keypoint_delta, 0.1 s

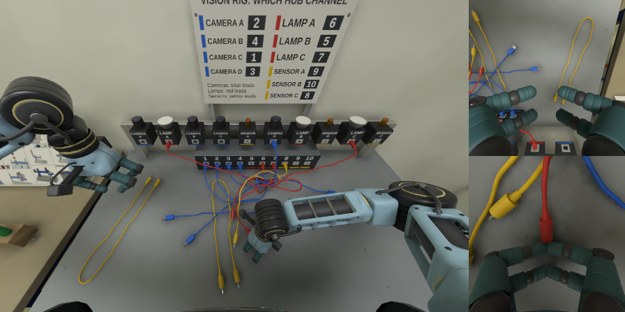R 84 577 141, 0 100 0, 69 0 72, 0, tips 19 -5 109, 19 7 109, -19 6 108, -19 -5 108. L -287 339 213, 0 100 -1, -100 0 0, 25, tips 19 21 109, 19 -21 109, -19 -21 109, -19 21 109. Base. Head 0 47. Camera 575, 0 73 68, 100 0 0

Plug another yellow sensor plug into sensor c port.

R535498502502501493500501506t500508494i500488490m500489492r500510492 L500500500496500500505500500t500500500i500500500m500500500r500500499 B500500500
